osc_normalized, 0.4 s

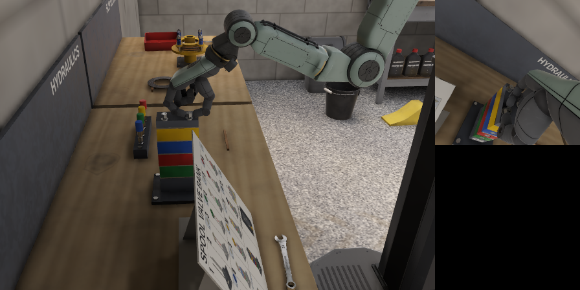R 665 49 244, 1 0 -100, 98 -19 1, 8, tips 22 36 129, 24 73 131, 8 54 76, -13 51 67. Base. Camera 671 1042 733, -7 -86 -50, -100 8 1

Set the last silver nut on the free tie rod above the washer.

[0.000, 0.001, 0.043, 0.000, 0.000, 0.000, 0.80, 0.000, 0.007, 0.000, -0.001, 0.008, 0.000, 0.000, -0.006, 0.059, 0.000, -0.009, 0.056, 0.000, 0.000, 0.000]
